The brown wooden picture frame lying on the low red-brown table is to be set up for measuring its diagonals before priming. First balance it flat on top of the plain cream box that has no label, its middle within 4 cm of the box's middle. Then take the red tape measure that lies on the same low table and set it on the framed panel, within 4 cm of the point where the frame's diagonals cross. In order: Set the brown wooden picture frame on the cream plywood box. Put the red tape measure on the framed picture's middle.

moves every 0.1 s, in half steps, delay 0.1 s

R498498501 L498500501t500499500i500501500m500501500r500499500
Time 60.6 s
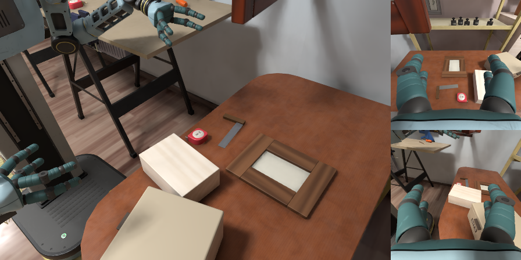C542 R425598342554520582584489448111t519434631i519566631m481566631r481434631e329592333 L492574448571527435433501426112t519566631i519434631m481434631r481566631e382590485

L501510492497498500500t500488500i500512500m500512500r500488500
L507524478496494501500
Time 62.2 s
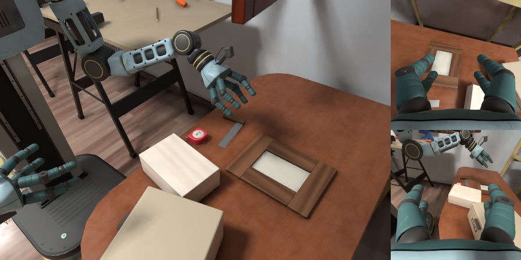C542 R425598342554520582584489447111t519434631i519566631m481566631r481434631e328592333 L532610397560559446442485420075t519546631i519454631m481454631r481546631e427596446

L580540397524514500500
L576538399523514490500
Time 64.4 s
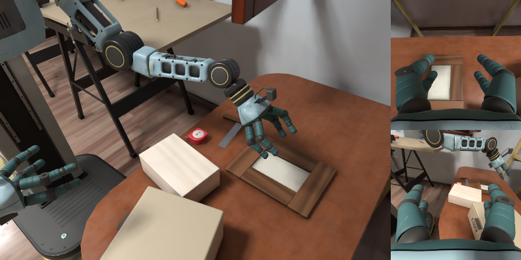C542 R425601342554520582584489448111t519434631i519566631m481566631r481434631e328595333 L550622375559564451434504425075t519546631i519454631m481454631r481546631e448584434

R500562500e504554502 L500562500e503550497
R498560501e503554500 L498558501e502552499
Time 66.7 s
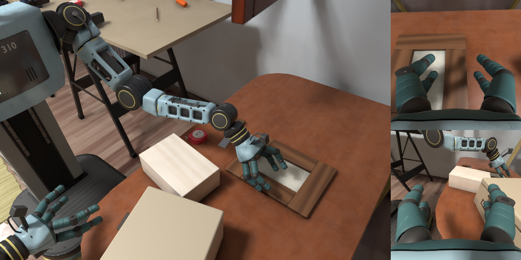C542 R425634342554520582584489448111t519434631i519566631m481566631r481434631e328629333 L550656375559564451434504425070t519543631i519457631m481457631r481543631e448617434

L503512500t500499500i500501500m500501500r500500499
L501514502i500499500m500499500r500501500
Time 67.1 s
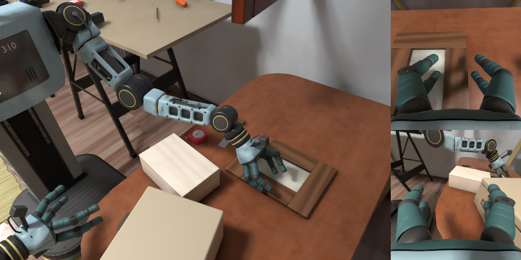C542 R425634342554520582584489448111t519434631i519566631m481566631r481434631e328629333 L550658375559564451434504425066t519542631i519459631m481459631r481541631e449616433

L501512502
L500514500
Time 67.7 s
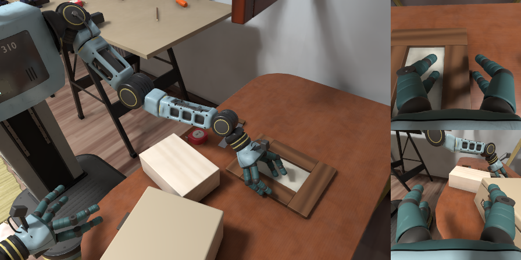C542 R425634342554520582584489448111t519434631i519566631m481566631r481434631e328629333 L551662374559564451434504425067t519542631i519458631m481458631r481542631e450615433

L498512501
L498512501
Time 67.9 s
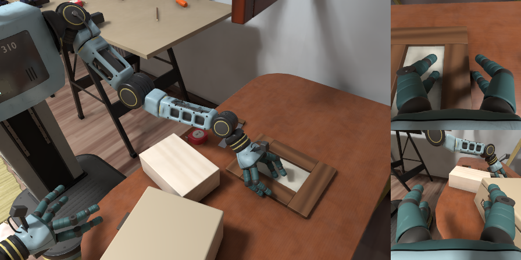C542 R425634342554520582584489448111t519434631i519566631m481566631r481434631e328629333 L551663374559564451434504425067t519542631i519458631m481458631r481542631e450615433

L498514501500500500500
L498498501
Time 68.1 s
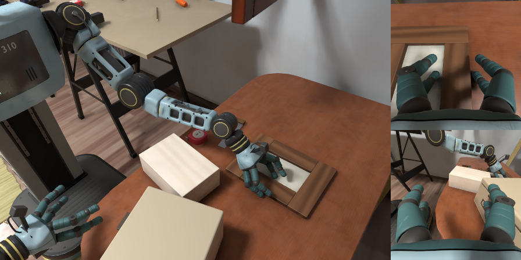C542 R425634342554520582584489448111t519434631i519566631m481566631r481434631e328628333 L551664375560564451434504425067t519542631i519458631m481459631r481542631e450615433

Lm500499500
hold
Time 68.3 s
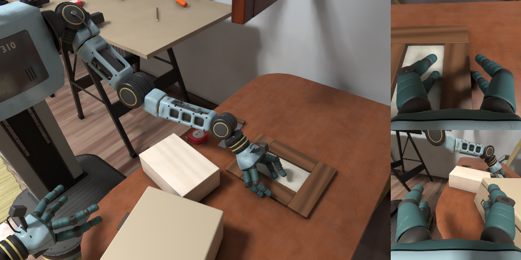C542 R425634342554520582584489447111t519434631i519566631m481566631r481434631e328629333 L551664374560564451434504425067t519542631i519458631m481458631r481542631e450615433

hold
hold
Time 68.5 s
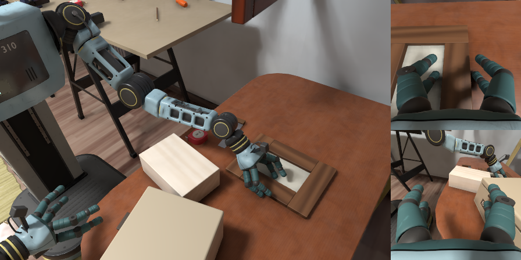C542 R425634342554520582584489448111t519434631i519566631m481566631r481434631e328629333 L551664375559564451434504425067t519542631i519458631m481458631r481542631e450615433

Lm500499500
Lt500496500i500505500m500504500r500495500
Lt500488500i500512500m500512500r500488500
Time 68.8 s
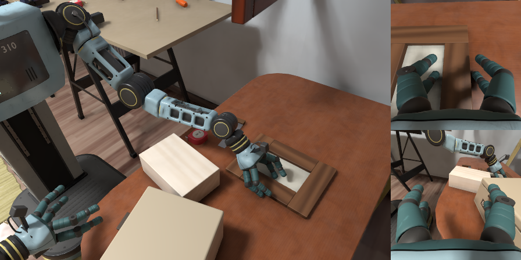C542 R425634342554520582584489448111t519434631i519566631m481566631r481434631e328629333 L551664375559564451434504425066t519541631i519459631m481459631r481541631e450615433

Lr500488500
Lt500488500i500512500m500512500r500493500
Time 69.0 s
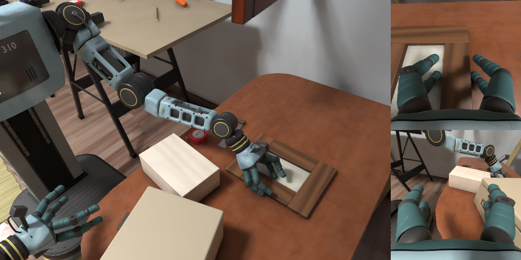C542 R425634342554520582584489448111t519434631i519566631m481566631r481434631e328629333 L551664375559564451434504425050t519533631i519467631m481465631r481536631e450615433

Lt500499499i500503499m500503499r500496499
Lt500492497i500515496m500518496r500481496
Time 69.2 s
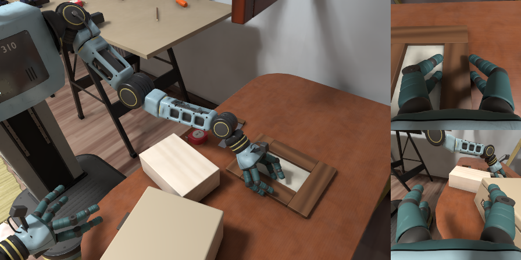C542 R425634342554520582584489448111t519434631i519566631m481566631r481434631e328629333 L551664375559564451434504425041t519529631i519471631m481465631r481536631e450615433

Lt500483494i500529489m500534489r500464489
Lt500474490i500539481m500546480r500453480
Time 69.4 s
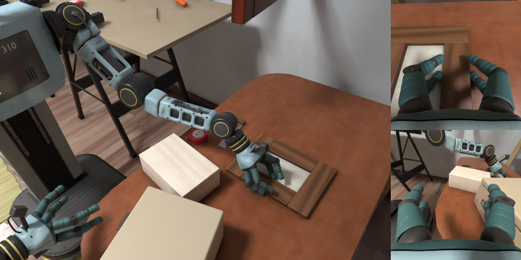C542 R425634342554520582584489448111t519434631i519566631m481566631r481434631e328629333 L551664375559564451434504425025t519523629i519482628m481466631r481535631e450615433

Lt500481492i500529484
Lt500495498i500508496m500540484r500459484
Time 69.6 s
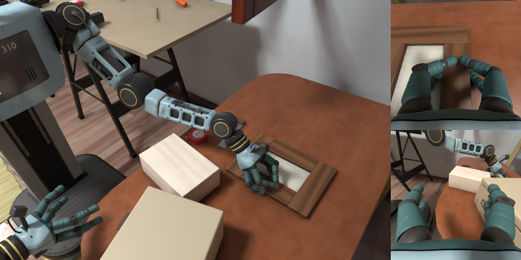C542 R425634342554520582584489448111t519434631i519566631m481566631r481434631e328629333 L551664375559564451434504425000t519510624i519500620m481466631r481534631e450615433

Lt500515507i500475511m500509500r500491500
Lt500516507i500474511m500511500r500489500
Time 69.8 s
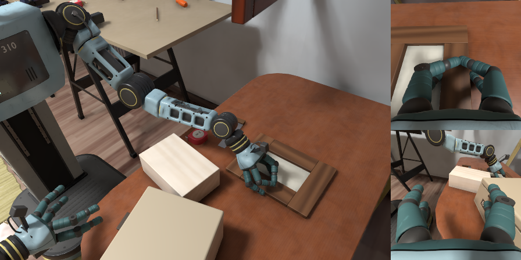C542 R425634342554520582584489448111t519434631i519566631m481566631r481434631e328629333 L551664375559564451434504425000t519513626i519497622m481466631r481534631e450615433

Lm500513500r500487500
Lt500505501i500489503m500515499r500484499
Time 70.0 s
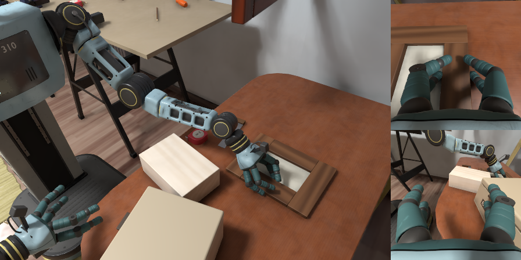C542 R425634342554520582584489448111t519434631i519566631m481566631r481434631e328629333 L551663375559564451434504425030t519525631i519479630m481465632r481535632e450615433

Lt500501500m500517499r500483498
Lm500519498r500481497
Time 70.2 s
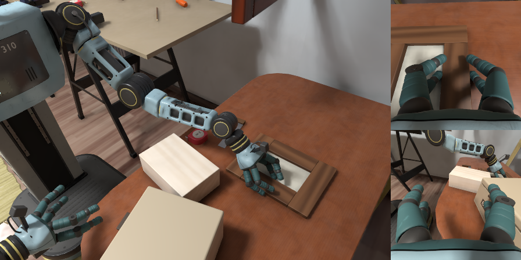C542 R425634342554520582584489448111t519434631i519566631m481566631r481434631e328629333 L551663375559564451434504425034t519526631i519475631m481466633r481534633e450615433

Lm500521497r500480496
Lm500522496r500478496
Lm500524495r500476495
L497500500m500525494r500475494
L497496500m500527494r500473494
L497490500m500528493r500472493
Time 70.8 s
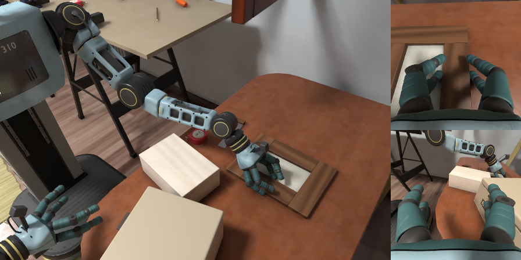C542 R425634342554520582584489448111t519434631i519566631m481566631r481434631e328629333 L551663375559564451434504425034t519526631i519475631m481466633r481534632e450615433

L498484501m500529492r500470492
L498472501m500531491r500469491
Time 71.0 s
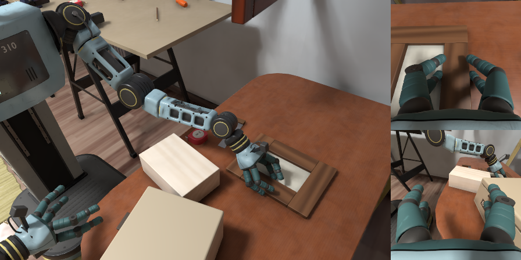C542 R425634342554520582584489448111t519434631i519566631m481566631r481434631e328629333 L551663374559564451434504425034t519526631i519475631m481466633r481534632e449615433

L498466501m500532490r500468490
L498470501m500534489r500467489
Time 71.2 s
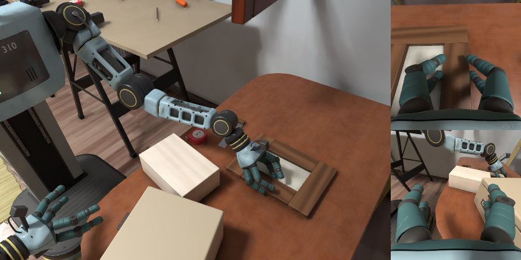C542 R425634342554520582584489448111t519434631i519566631m481566631r481434631e328629333 L551660375559564451434503425034t519526631i519475631m481466633r481534632e449616433

Lm500535488r500465488
Lm500536487r500464488
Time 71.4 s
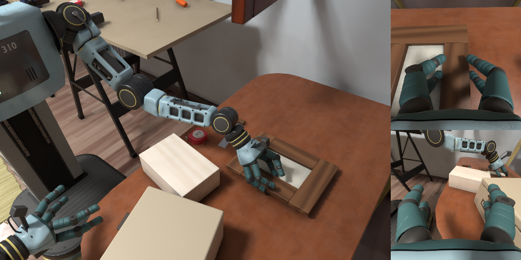C542 R425634342554520582584489448111t519434631i519566631m481566631r481434631e328629333 L551659375559564451434503425034t519526631i519475631m481466633r481534632e449616433

Lm500538486r500463487
Lm500539485r500462486
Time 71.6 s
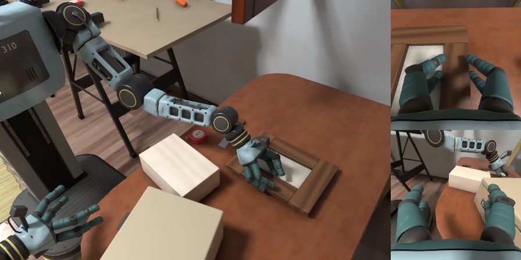C542 R425634342554520582584489448111t519434631i519566631m481566631r481434631e328629333 L551659375559564451434503425034t519526631i519475631m481466633r481533632e449616433

Lm500540484r500461485
L496486501m500541483r500460484
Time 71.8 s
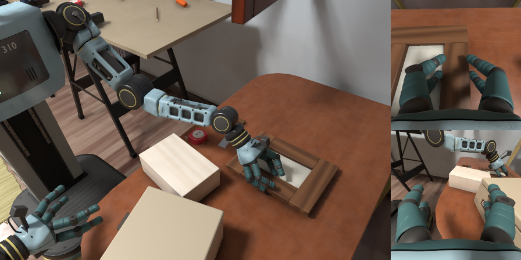C542 R425634342554520582584489448111t519434631i519566631m481566631r481434631e328629333 L551659375559564451434503425034t519526631i519475631m481466632r481534632e449616433

L490466501m500542483r500459483
L482436500502498499500m500543483r500458483
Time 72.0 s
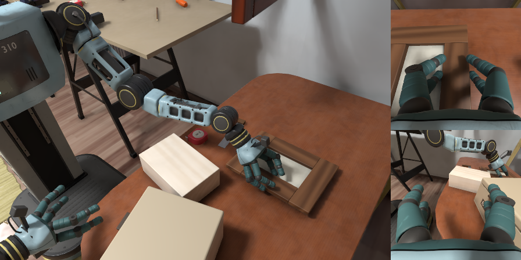C542 R425634342554520582584489448111t519434631i519566631m481566631r481434631e328629333 L550657375559564451434503425034t519526631i519475631m481466632r481534632e448617433

L473402500502496499500m500543482r500457482
L463380500502494499500m500544482r500456482
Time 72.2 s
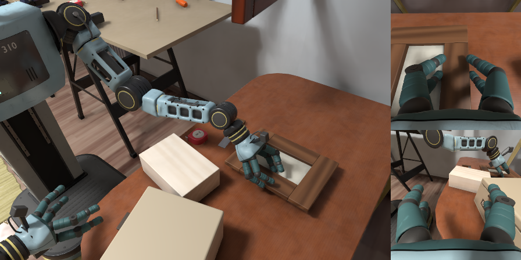C542 R425634342554520582584489448111t519434631i519566631m481566631r481434631e328629333 L549650374559564451435503424034t519526631i519475631m481466632r481533632e446618433

L456366501502492499500m500545481
L440372502503492497500m500546481r500455481
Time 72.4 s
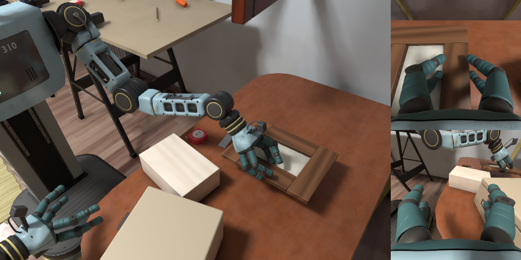C542 R425634342554520582584489448111t519434631i519566631m481566631r481434631e328629333 L545639374560564453436503423034t519526631i519475631m481466632r481533632e444620432

L420386503
L396414503503494497500
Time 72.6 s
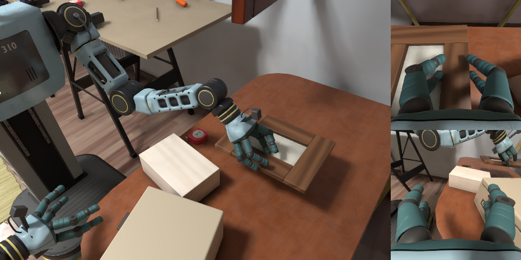C542 R425634342554520582584489448111t519434631i519566631m481566631r481434631e328629333 L540629375562564454438504422034t519526631i519475631m481466632r481533632e441621431

L376446505502494499500
L362474504503492500500e412544506
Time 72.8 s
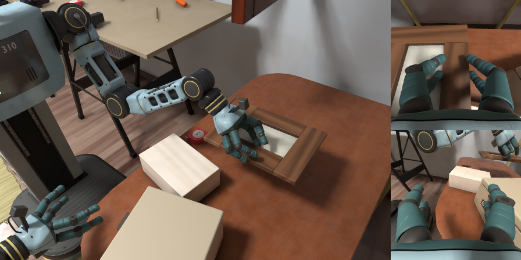C542 R425634342553520582584489448111t519434631i519566631m481566631r481434631e328629333 L530624375563564456439504421034t519526631i519475631m481466632r481533632e435624430

L357490504503494500500
L355498505503494500500e406540527
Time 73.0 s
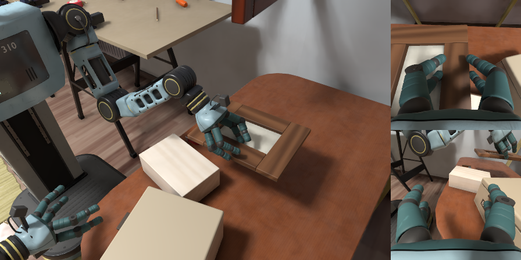C542 R425634342553520582584489448111t519434631i519566631m481566631r481434631e328629333 L518623375564564457441505419034t519526631i519475631m481466632r481533632e427628431

L354502503502494499500e414536541
L352502505503494500500e418532546
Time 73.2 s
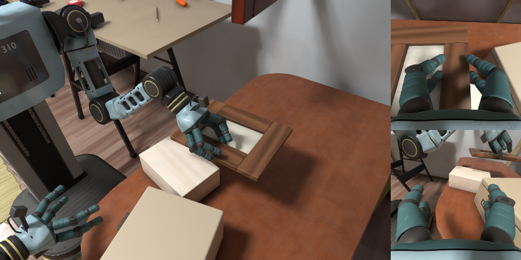C542 R425634342553520582584489448111t519434631i519566631m481566631r481434631e328628333 L506623375565564459443505418034t519526631i519475631m481466632r481533632e419631434

L352504505503494500500e431526555
L359506504503494500500e436520554
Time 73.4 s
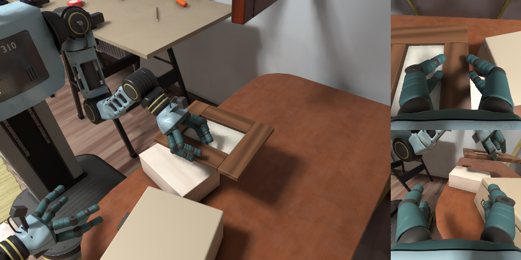C542 R425634342553520582584489448111t519434631i519566631m481566631r481434631e329629333 L494623375566564460444506417034t519526631i519475631m481466632r481533632e412634438

L372516503e436514551
L394534503503496500500e436510551
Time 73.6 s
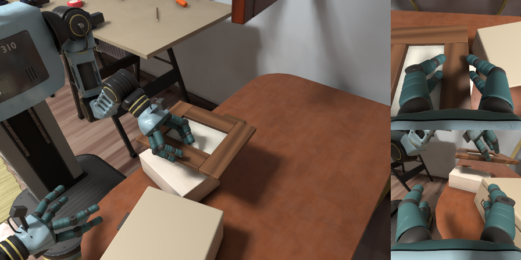C542 R425634342554520582584489448111t519434631i519566631m481566631r481434631e329628333 L482624376566564461446506416034t519526631i519475631m481466632r481533632e407635443

L422562502
L446580502
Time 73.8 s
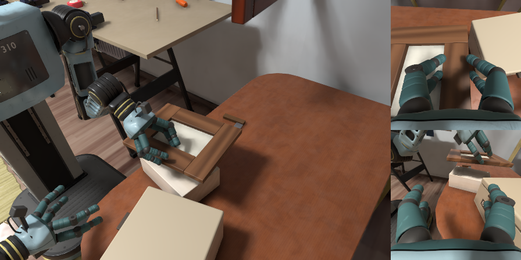C542 R425634342554520582584489448111t519434631i519566631m481566631r481434631e329628333 L475628376567564462447506416034t519526631i519475631m481466632r481533632e401636447

L467582502
L480562502
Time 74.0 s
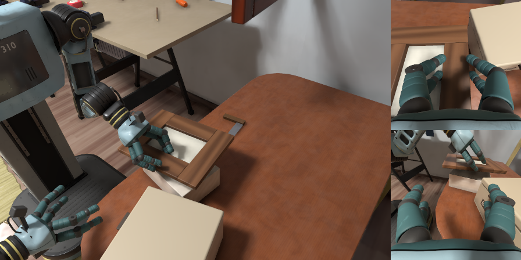C542 R425634342554520582584489448111t519434631i519566631m481566631r481434631e329628333 L472635376567564463447506416034t519526631i519475631m481466632r481533632e397636452

L490534504
L494514502
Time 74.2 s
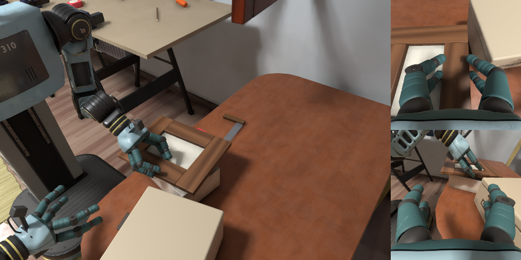C542 R425634342554520582584489448111t519434631i519566631m481566631r481434631e329628333 L471640376567564463447506416034t519526631i519475631m481466632r481533632e396636454

hold
hold
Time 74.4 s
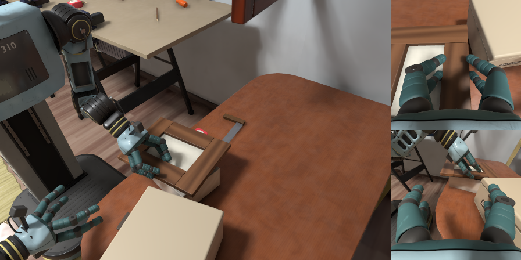C542 R425634342554520582584489448111t519434631i519566631m481566631r481434631e329628333 L470640376567564462447506416034t519526631i519475631m481466632r481533632e395636455

hold
hold
L501502502
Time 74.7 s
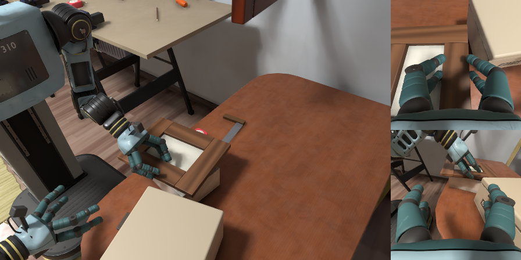C542 R425634342554520582584489448111t519434631i519566631m481566631r481434631e329628333 L470640376567565462446506416034t519526631i519475631m481466632r481533632e395636455

L501506502
L500510503
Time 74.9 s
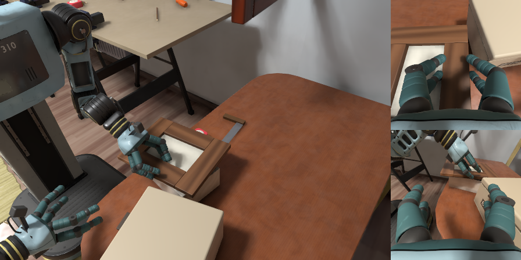C542 R425634342554520582584489448111t519434631i519566631m481566631r481434631e329628333 L471641376567564462446506416034t519526631i519475631m481466632r481533632e395636455

L498512501
L498512501
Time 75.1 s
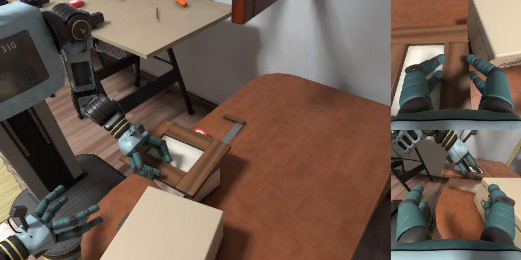C542 R425634342554520582584489448111t519434631i519566631m481566631r481434631e329628333 L471642376567564462446506416034t519526631i519475631m481466632r481533632e395636455

L498512501
L498512501
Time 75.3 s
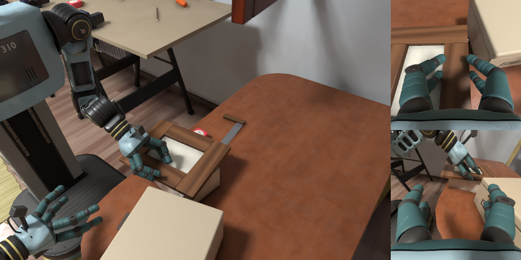C542 R425634342554520582584489448111t519434631i519566631m481566631r481434631e329628333 L471643376567564462447506416034t519526631i519475631m481466632r481533632e395636456

L497512503
L498516501
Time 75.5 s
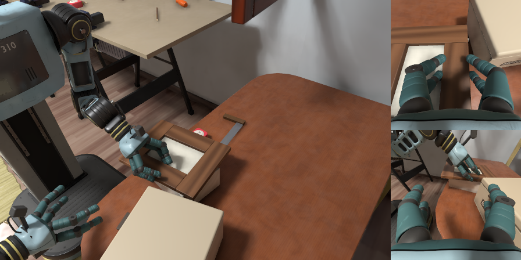C542 R425634342554520582584489448111t519434631i519566631m481566631r481434631e329628333 L471643376567564462447506416034t519526631i519475631m481466632r481533632e395636456

L500498500500500500500
L500498500
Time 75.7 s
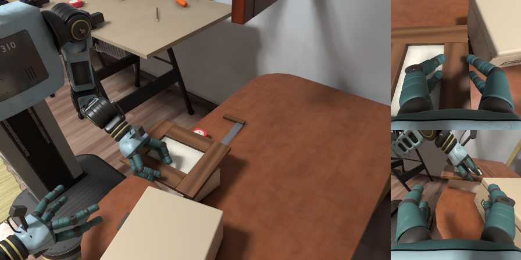C542 R425634342554520582584489448111t519434631i519566631m481566631r481434631e329628333 L471643376567564462447506416034t519526631i519475631m481466632r481533632e395636456

hold
hold
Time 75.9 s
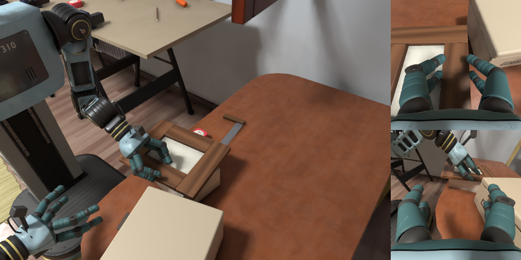C542 R425635342554520582584489448111t519434631i519566631m481566631r481434631e329628333 L471643376567564462447506416034t519526631i519475631m481466632r481533632e395636456

hold
hold
Lt500514500i500485500m500534488r500467488
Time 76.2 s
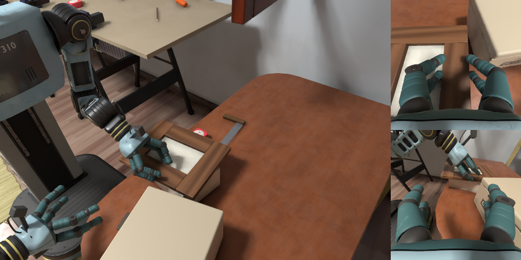C542 R425634342554520582584489447111t519434631i519566631m481566631r481434631e329628333 L471643376567564462447506416034t519526631i519475631m481466632r481533632e394636456

Lt500523500i500476500m500525493r500476494
Lt500521500m500522494r500479495
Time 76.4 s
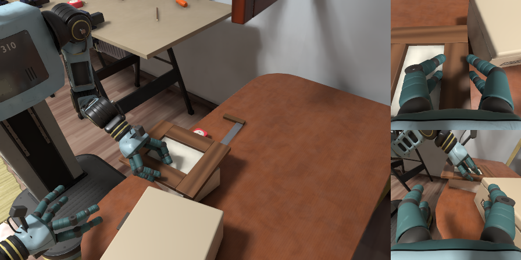C542 R425634342554520582584489447111t519434631i519566631m481566631r481434631e329628333 L471643376567564462447506416047t519532631i519469631m481466632r481534632e394636456

Lm500519495r500482496
Lm500517496r500484497
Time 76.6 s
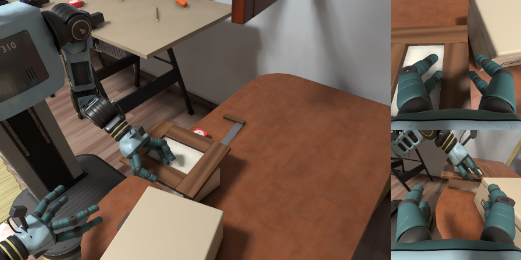C542 R425634342554520582584489447111t519434631i519566631m481566631r481434631e329628333 L471643376567564462447506416076t519547631i519455631m481465632r481534632e394636456

Lm500515497r500487498
Lm500512498r500490498
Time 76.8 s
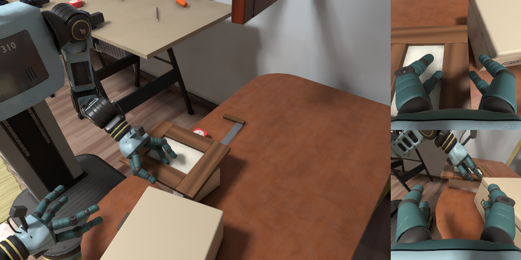C542 R425634342554520582584489447111t519434631i519566631m481566631r481434631e329628333 L471643376567564462447506416081t519549631i519451631m481465632r481535632e394636456

Lm500509498r500493499
Lm500507499r500495499
Lm500504499r500498500
Lm500501499r500500499
Lm500499500r500502500
Lm500496500r500505500
Lm500494500r500506500
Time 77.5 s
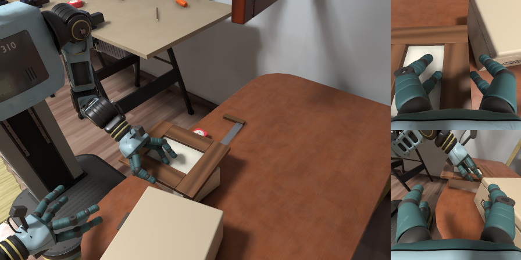C542 R425634342554520582584489447111t519434631i519566631m481566631r481434631e329628333 L471643376567564462447506416081t519549631i519451631m481464631r481537631e394636456

Lm500491500r500509500
Lm500490500r500509500
